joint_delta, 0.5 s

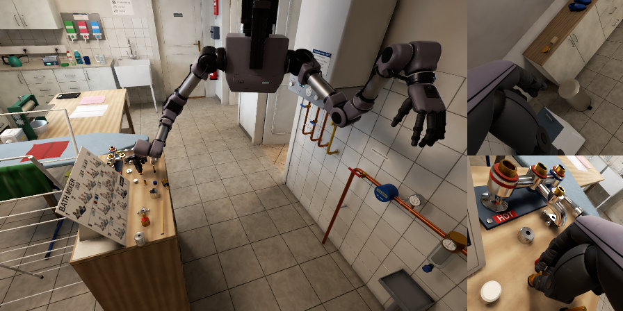R joints -15 39 84 16 -98 139, 216 -615 48, 0 0 -100, -77 -64 0, 2, tips 16 38 124, 21 56 125, 5 54 126, -11 40 62, -27 38 56. L joints 57 26 95 27 -115 3, 593 425 530, 0 0 -100, -100 0 0, 96, tips 15 12 123, 26 -105 124, 5 -106 125, -16 -106 122, -40 -102 103. Torso joints 765. Base. Camera 1186 -86 831, -83 0 -57, -2 100 3

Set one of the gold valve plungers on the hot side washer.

R428686539669544497498t501518494i499490496m500490495r500501496l500501496 B500500500
